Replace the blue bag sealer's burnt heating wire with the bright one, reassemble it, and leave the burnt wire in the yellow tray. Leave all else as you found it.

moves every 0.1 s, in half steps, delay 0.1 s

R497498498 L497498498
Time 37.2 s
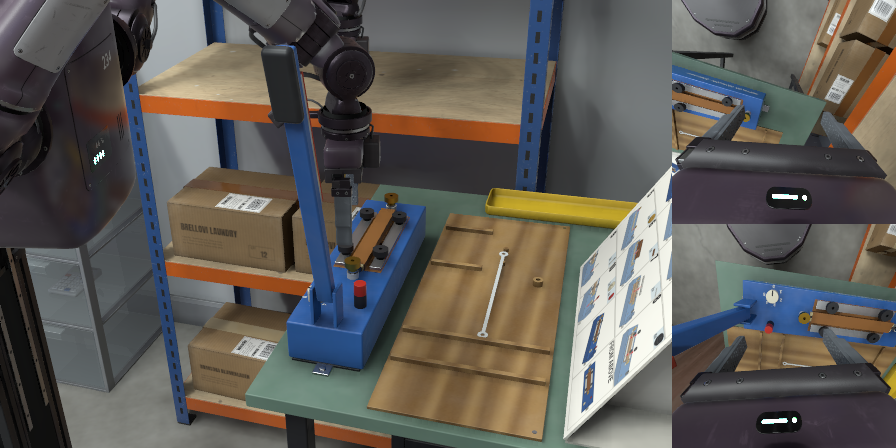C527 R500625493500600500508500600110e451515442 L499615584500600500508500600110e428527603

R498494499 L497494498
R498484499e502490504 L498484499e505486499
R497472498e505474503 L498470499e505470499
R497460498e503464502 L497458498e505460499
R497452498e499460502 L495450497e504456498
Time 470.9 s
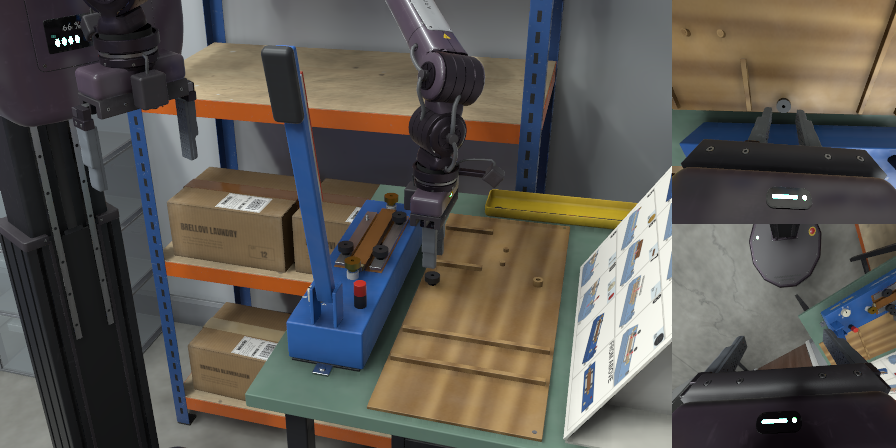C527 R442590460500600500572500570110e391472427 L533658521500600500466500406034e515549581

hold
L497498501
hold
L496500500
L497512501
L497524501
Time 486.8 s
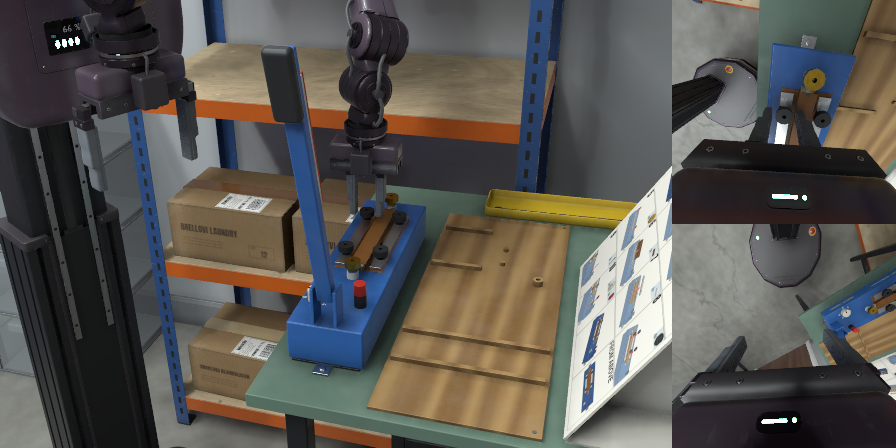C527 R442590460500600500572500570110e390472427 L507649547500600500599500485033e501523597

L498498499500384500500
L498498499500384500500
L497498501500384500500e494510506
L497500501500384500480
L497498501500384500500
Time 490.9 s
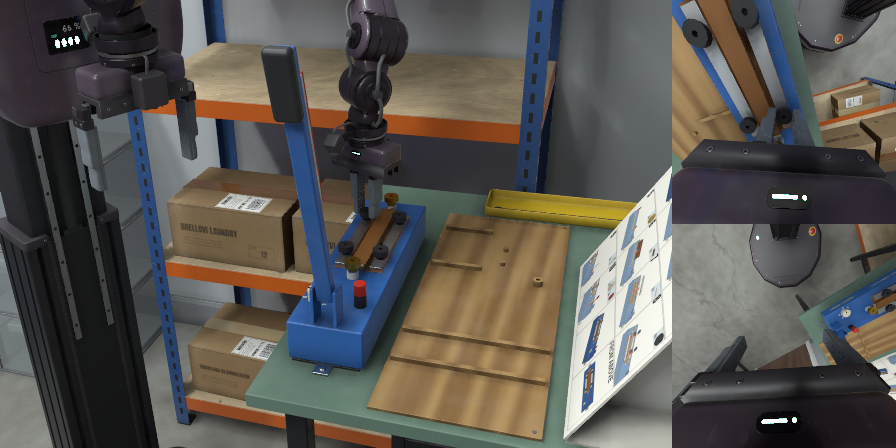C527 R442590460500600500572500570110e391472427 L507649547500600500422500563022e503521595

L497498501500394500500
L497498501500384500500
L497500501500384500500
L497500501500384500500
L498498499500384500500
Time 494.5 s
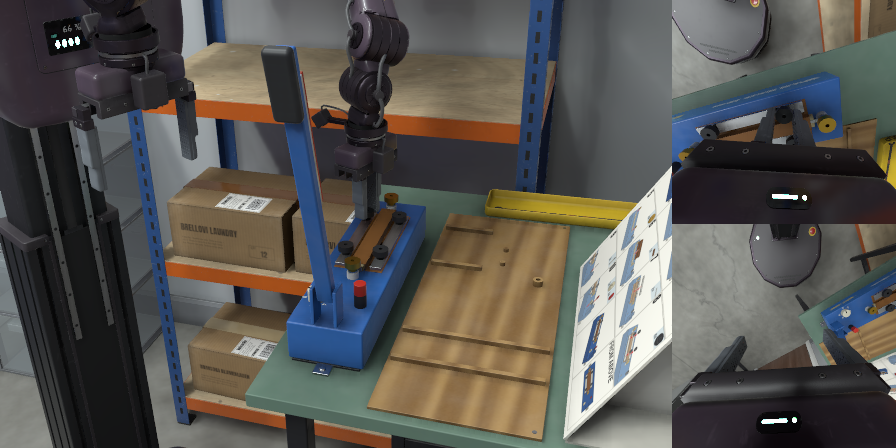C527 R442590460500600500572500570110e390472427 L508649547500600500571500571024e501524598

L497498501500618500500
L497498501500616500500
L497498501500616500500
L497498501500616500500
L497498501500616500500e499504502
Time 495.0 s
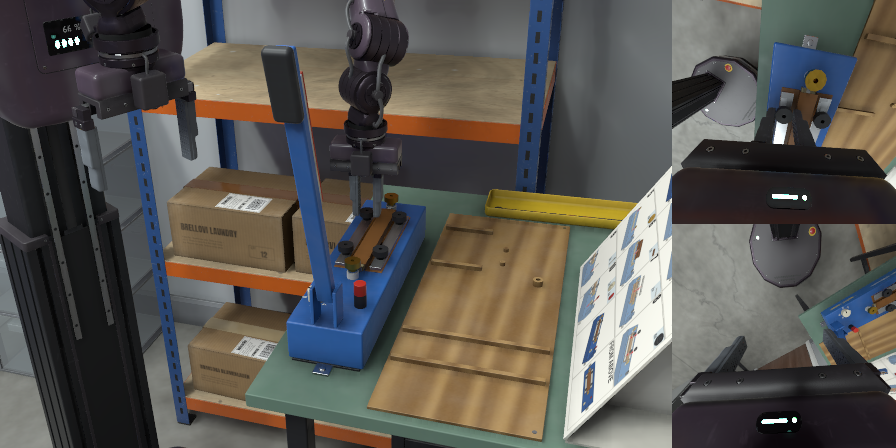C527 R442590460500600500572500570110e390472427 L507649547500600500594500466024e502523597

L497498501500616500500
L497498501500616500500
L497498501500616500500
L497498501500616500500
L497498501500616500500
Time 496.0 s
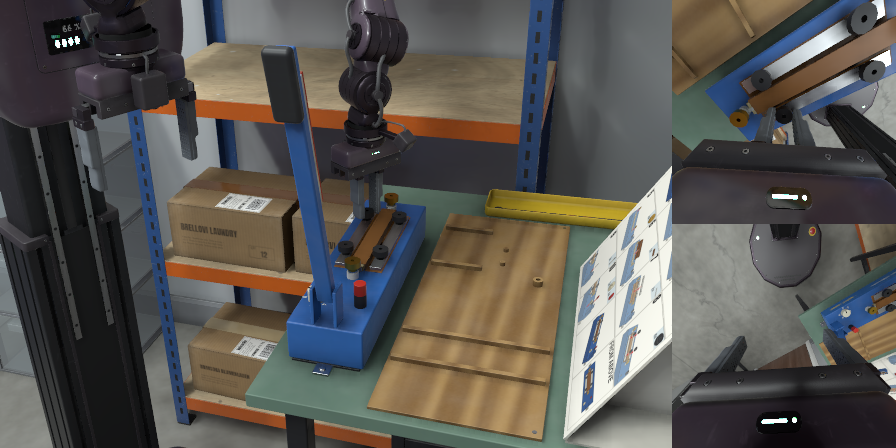C527 R442590460500600500572500570110e390472427 L507649547500600500415500447024e503522595

L498498499500616500500
L498498499500616500500
L496498500500612500510
L496498500500594500500
L496498500500564500500
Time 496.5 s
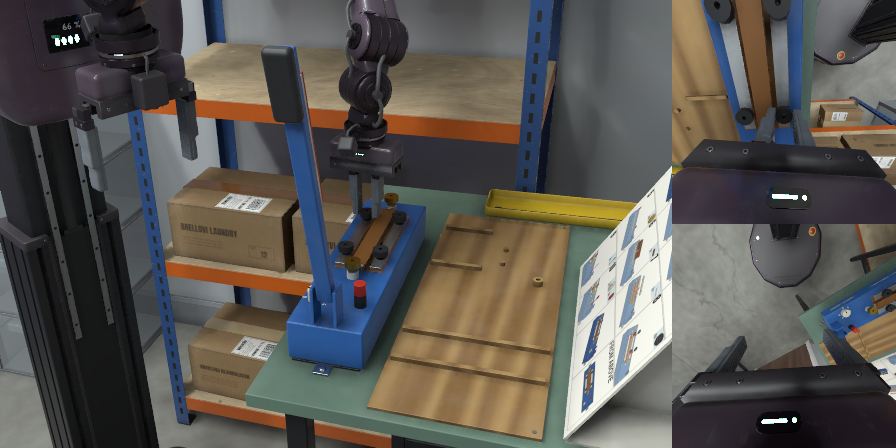C527 R442590460500600500572500570110e391472427 L508649547500600500414500551024e504521595

L496498500500510500500
L497498501500458500500
L500500500500418500500e496506507
L500500500500394500500
L497498501500386500500
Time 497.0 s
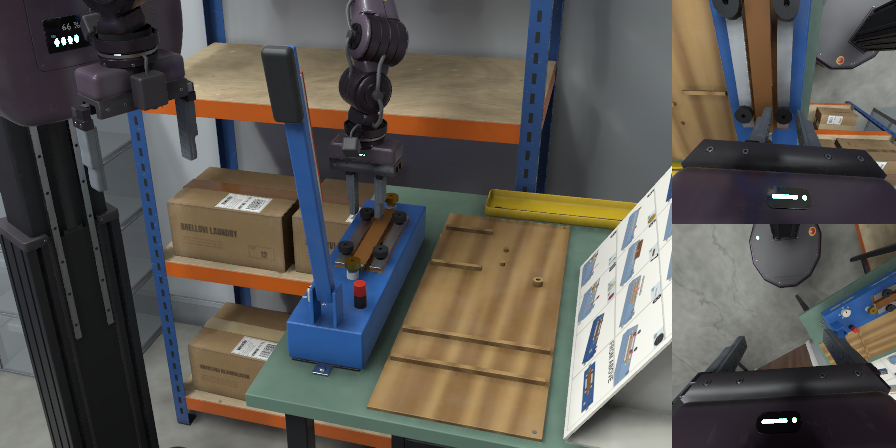C527 R442590460500600500572500570110e391472427 L508649547500600500404500526034e504521595

L496498502500384500500
L497498501501384498500
L498498499501384498500
L497498498500384500500
L497500501500382500500
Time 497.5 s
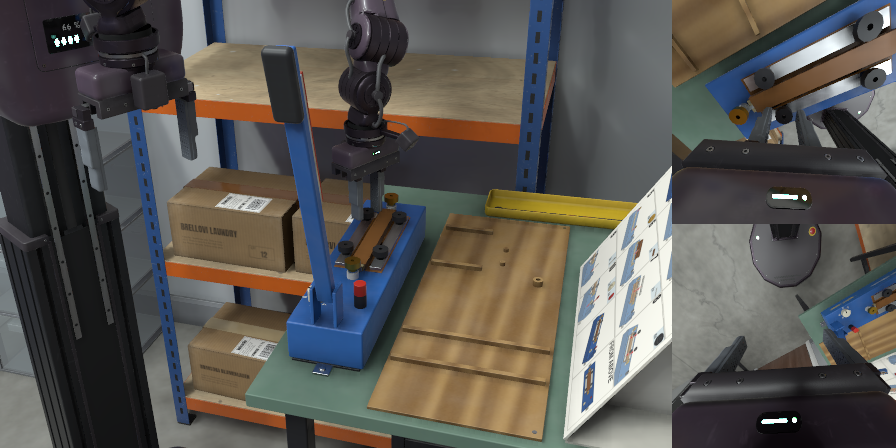C527 R442590460500600500572500570110e391472427 L507649547500600500434500425034e503522595

L497500501500384500500e493510508
L498498499500384500500
L497498501501384498500
L497498501501384498500
L497498498500384500500
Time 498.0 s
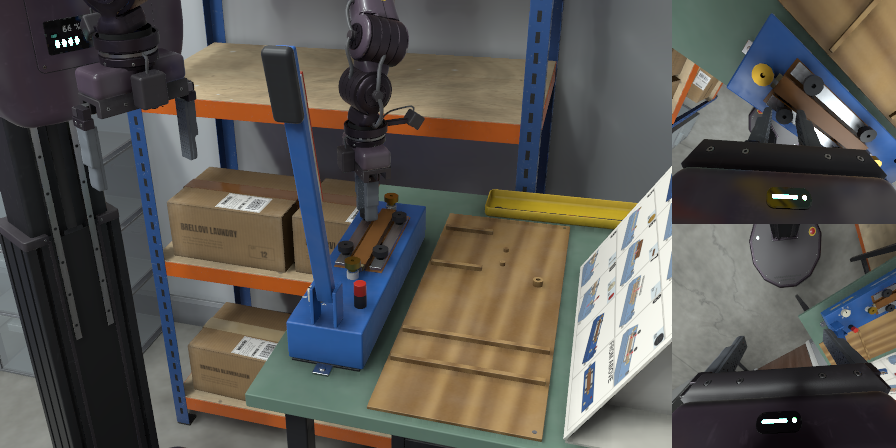C527 R442590461500600500572500570110e390472427 L507649547500600500540500408034e502523597

L497498501500384500500
L497500501500384500500
L497498501500384500500
L498498499500384500500
L498498499500384500500
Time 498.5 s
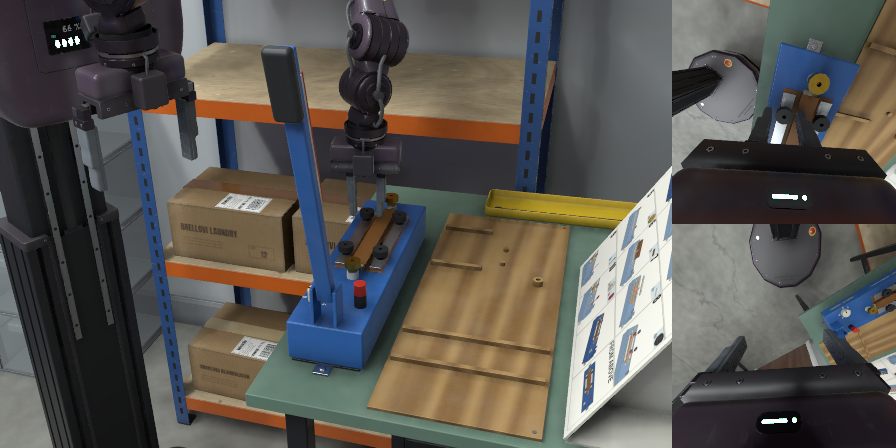C527 R442590460500600500572500570110e390472427 L507649547500600500600500496034e502524597

L497498501500384500500
L497498501500384500500
L496500500500384500500e497508505
L496500500500384500479
L498498499500384500500
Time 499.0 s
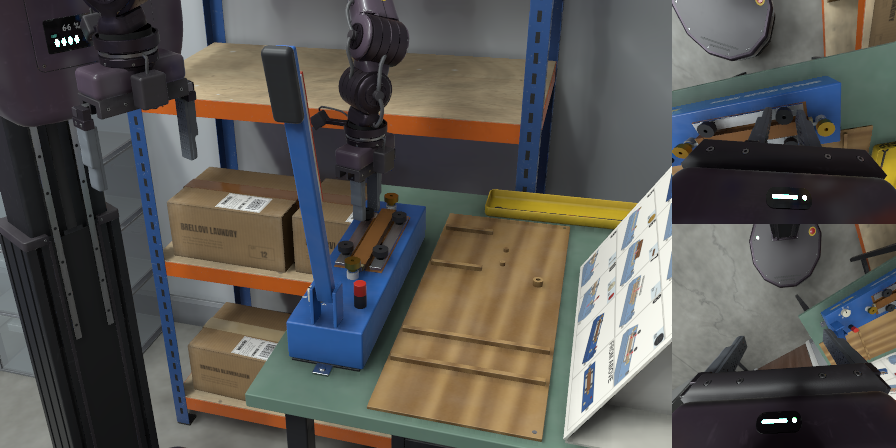C527 R442590460500600500572500570110e391472427 L507649547500600500547500588034e501524598

L497498501500392500500
L497498501500434500500
L497498501500478500500
hold
hold
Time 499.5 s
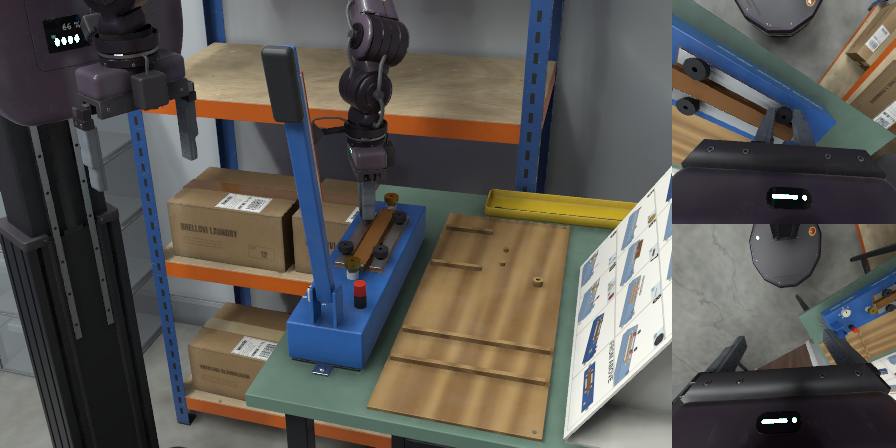C527 R442590460500600500572500570110e391472427 L507649547500600500485500599024e501525598

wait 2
L497498501500550500500
L497498501500600500500
L497498501500612500500
L497498501500610500500
L497498501500610500500e500504500
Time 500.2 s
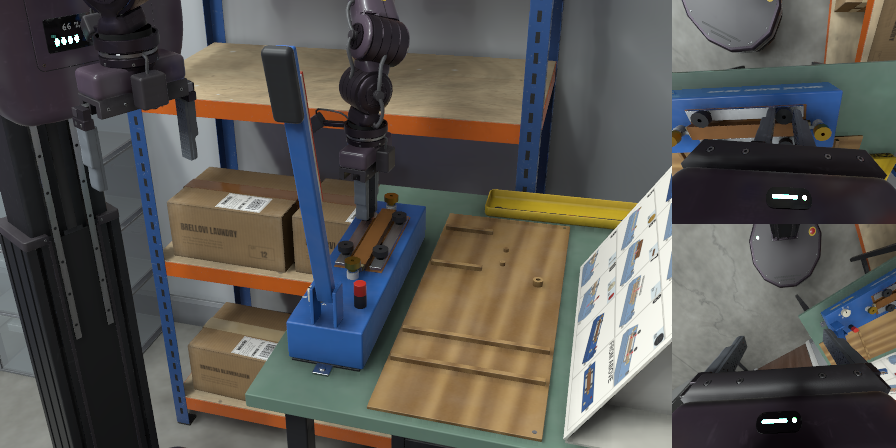C527 R442590460500600500572500570110e391472427 L507649547499600500553500585024e501524598

L498498499500610500500
L498498499500610500500
L497498501500610500500
L497498501500610500500
L497498501500610500500
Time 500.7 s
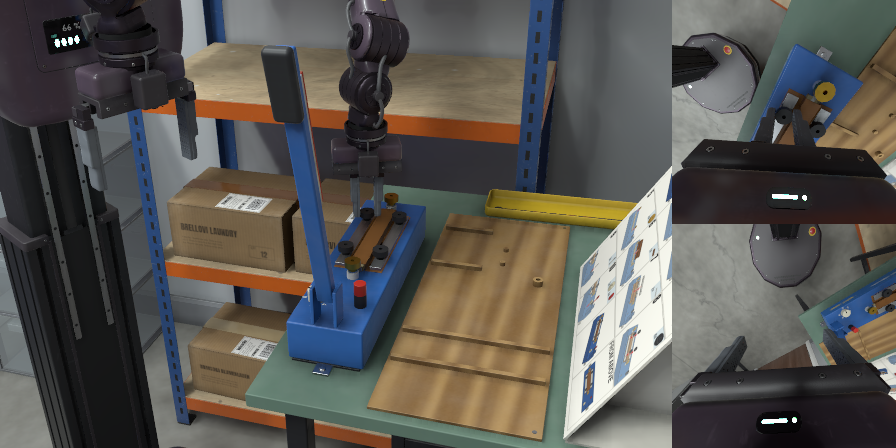C527 R442590460500600500572500570110e391472427 L507649547500600500600500495024e502524597

L496498500500610500500
L496498500500610500500
L496498500500610500500
L496498500500610500500e499502502
L496498500500610500500
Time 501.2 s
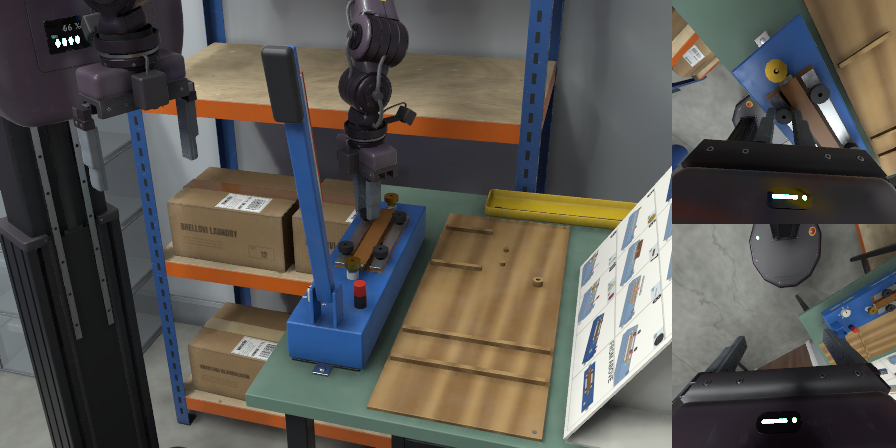C527 R442590461500600500572500570110e391472427 L508649547500600500544500410024e503523596

L496498500500612500500
L496498500500610500500
L496498500500610500500
L496498500500610500500
L497498501500612500500
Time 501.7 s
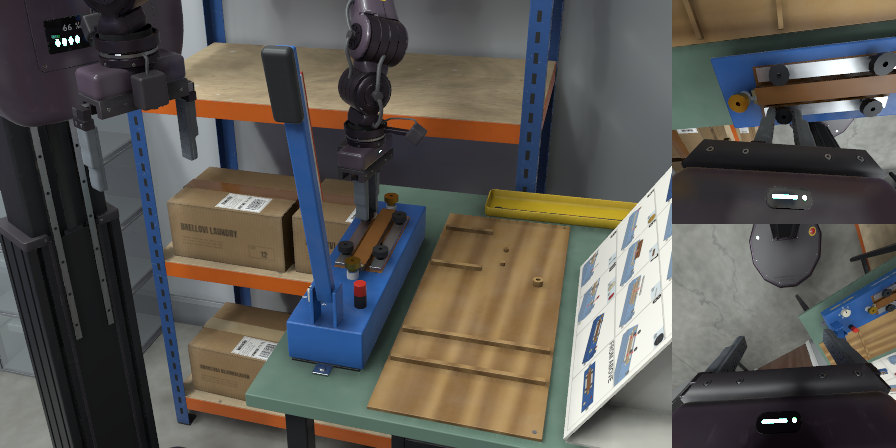C527 R442590460500600500572500570110e391472427 L508649547500600500443500418024e503522596

L497498501502612501500
L497498501500606500500
L498498499500582500500
L498498499500556500500e498506503
L497498501500530500500
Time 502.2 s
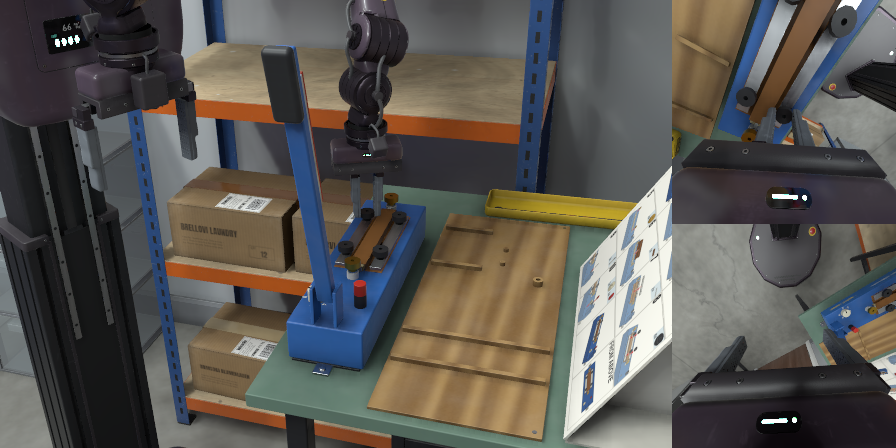C527 R442590460500600500572500570110e391472427 L507649547500600500400500494022e504521595

hold
L496498500500504500500
hold
L496498500500502500512
hold
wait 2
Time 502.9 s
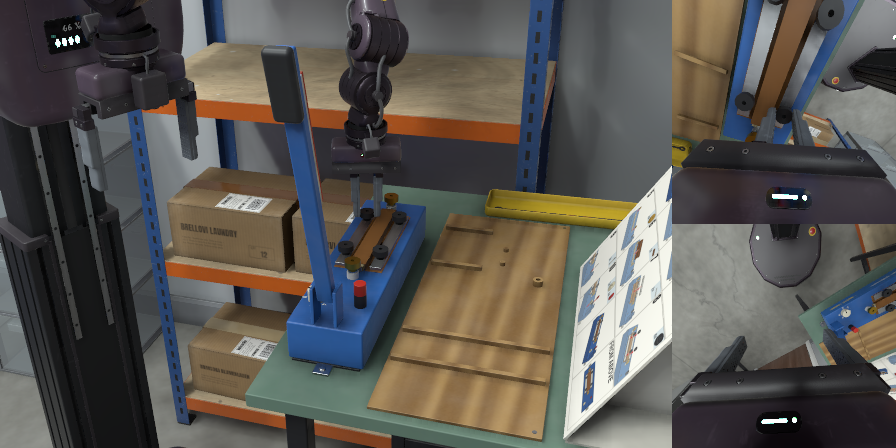C527 R442590461500600500572500570110e391472427 L507649547500600500400500502022e503522595

L498498499
hold
hold
hold
L497480501
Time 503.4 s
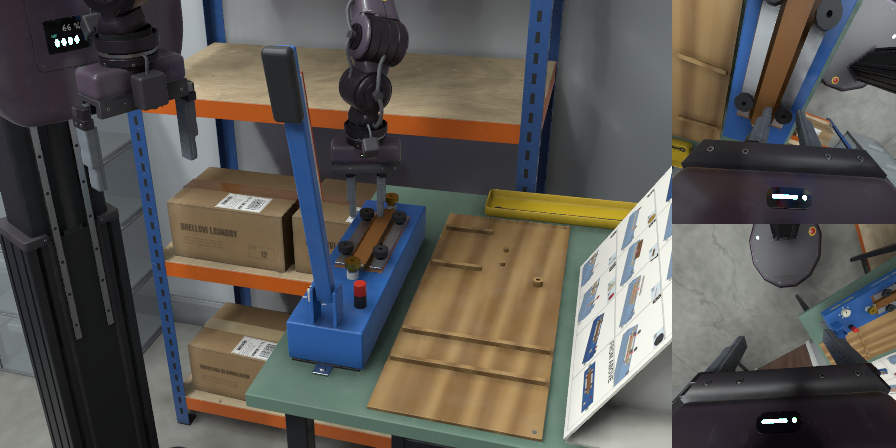C527 R442590460500600500572500570110e391472427 L507649547500600500400500502034e503522595

L501458498500500500526
L515442486
L529436470
L545444459
L553458452
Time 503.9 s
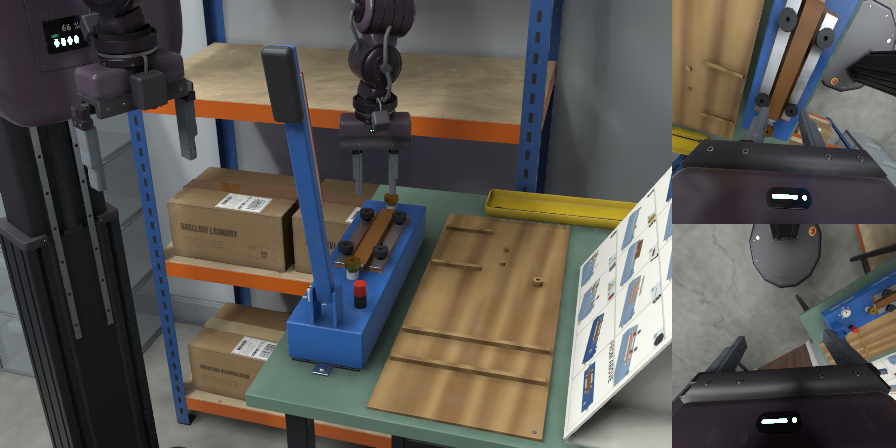C527 R442590460500600500572500570110e391472427 L512636542500600500400500503050e500517596

L544472461
L527480474
L510488487
hold
L497498501
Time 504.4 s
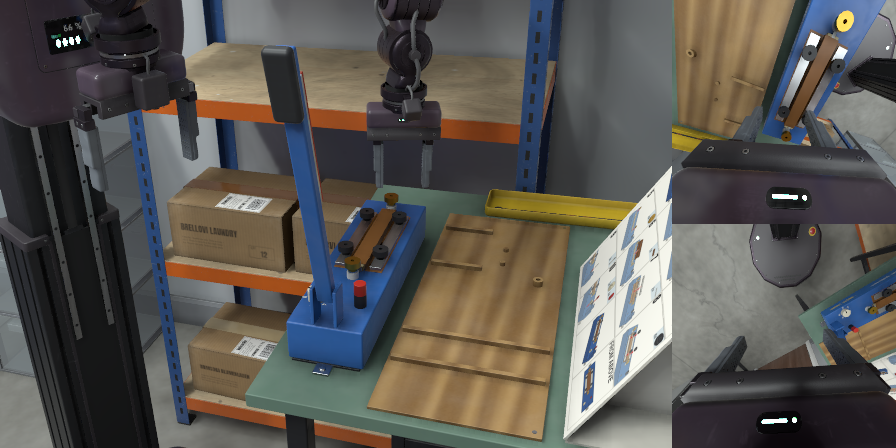C527 R442590460500600500572500570110e391472427 L521630535499600500400499502060e503523595

hold
hold
hold
hold
hold
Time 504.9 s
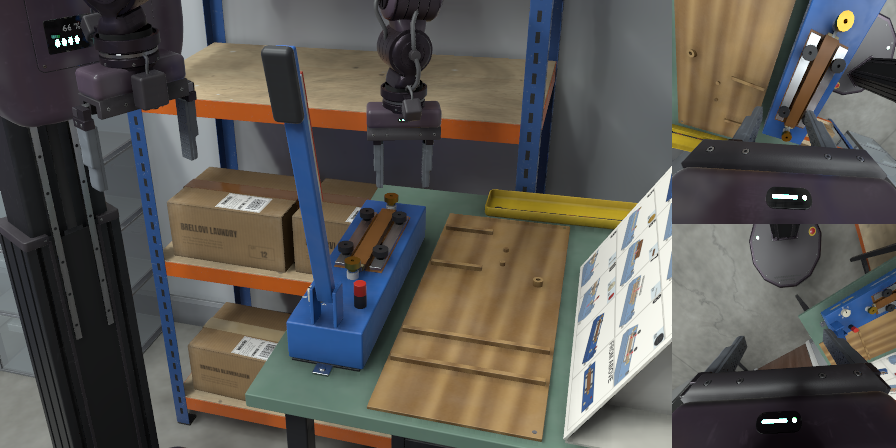C527 R442590460500600500572500570110e391472427 L521631535499600500400499502060e503523595

hold
hold
hold
hold
hold
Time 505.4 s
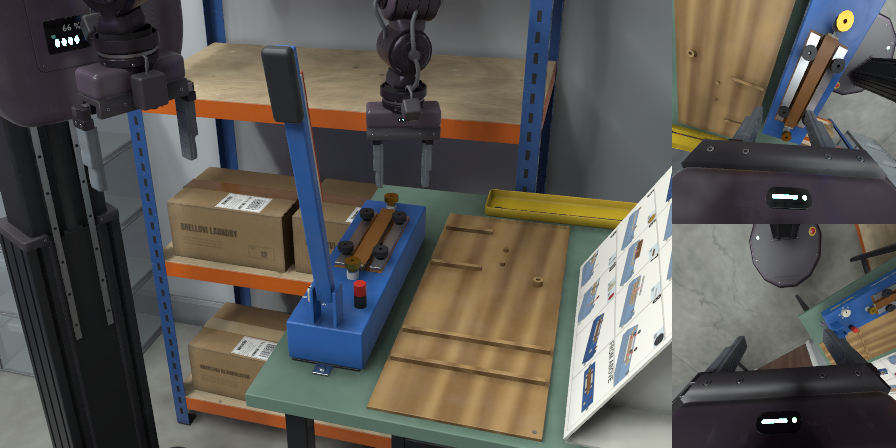C527 R442590460500600500572500570110e391472427 L521631535499600500400499503060e503523595

hold
hold
hold
hold
hold
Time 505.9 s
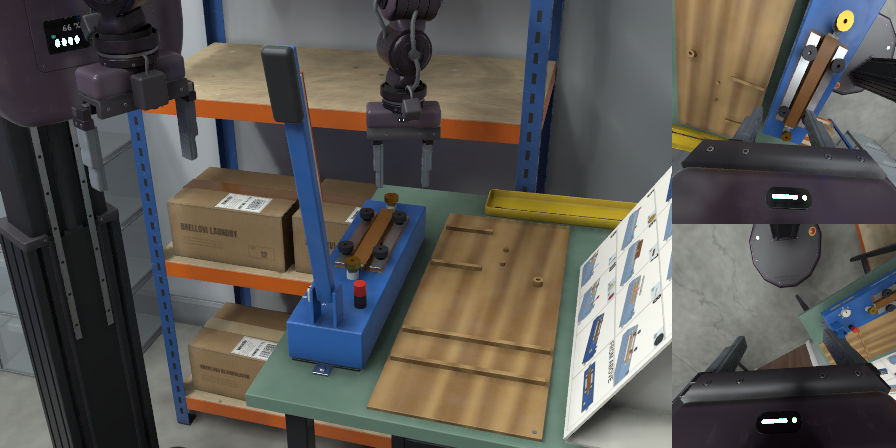C527 R442590460500600500572500570110e391472427 L521631535499600500400499502060e503523595

done
